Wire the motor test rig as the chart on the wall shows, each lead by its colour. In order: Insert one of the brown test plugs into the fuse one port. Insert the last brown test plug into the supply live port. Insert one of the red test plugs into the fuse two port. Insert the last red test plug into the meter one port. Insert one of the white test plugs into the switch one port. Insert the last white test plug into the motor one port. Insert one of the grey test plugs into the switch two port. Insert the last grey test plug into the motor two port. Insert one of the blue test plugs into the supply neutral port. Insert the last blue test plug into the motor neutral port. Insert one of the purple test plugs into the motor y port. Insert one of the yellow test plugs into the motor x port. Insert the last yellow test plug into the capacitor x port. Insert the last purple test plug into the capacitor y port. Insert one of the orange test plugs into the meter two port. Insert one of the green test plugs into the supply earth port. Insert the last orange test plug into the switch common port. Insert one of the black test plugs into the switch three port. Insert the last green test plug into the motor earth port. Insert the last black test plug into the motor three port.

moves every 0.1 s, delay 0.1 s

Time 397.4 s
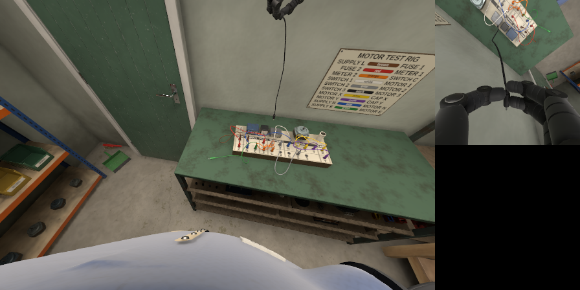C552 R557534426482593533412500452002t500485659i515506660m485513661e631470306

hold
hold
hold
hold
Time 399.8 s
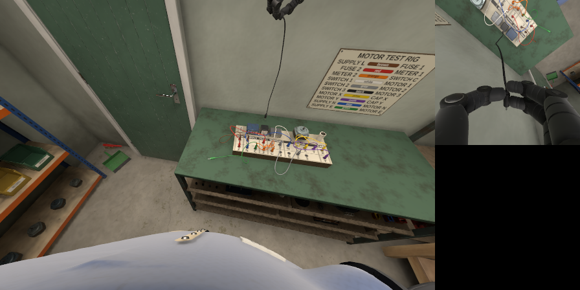C552 R557534426482593533412500452002t500485659i515506660m485513661e631470306

hold
hold
hold
hold
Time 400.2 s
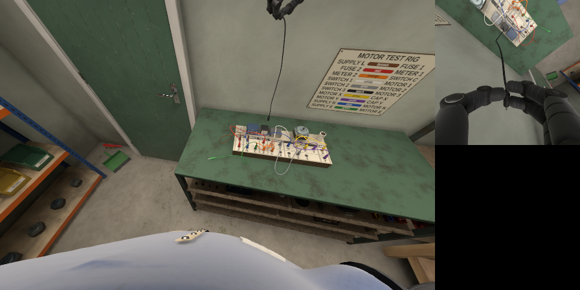C552 R557534426482593533412500452002t500485659i515506660m485513661e631470306

hold
hold
hold
hold
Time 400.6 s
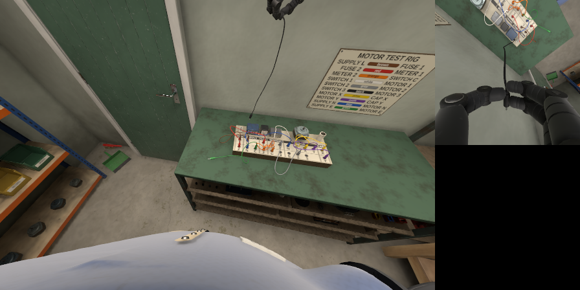C552 R557534426482593533412500452002t500485659i515506660m485513661e631470306

hold
hold
hold
hold
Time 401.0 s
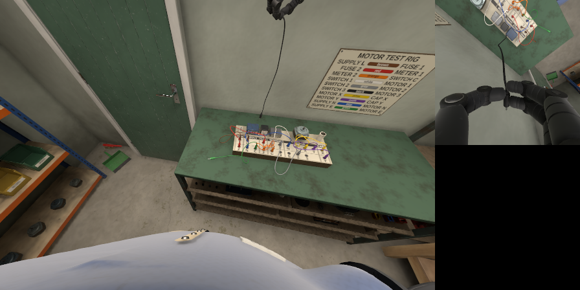C552 R557534426482593533412500452002t500485659i515506660m485513661e631470306

hold
hold
hold
hold
